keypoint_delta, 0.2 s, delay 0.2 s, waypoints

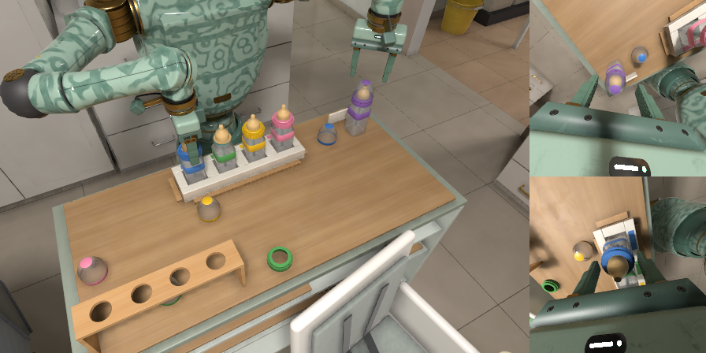R -174 587 593, 0 100 0, -39 0 92, 66. L 254 502 765, 0 100 -1, -95 0 30, 66. Base. Camera 725, 0 76 65, 100 0 0

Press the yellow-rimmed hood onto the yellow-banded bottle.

R503441493508499506492499498 L500499500 B501500500
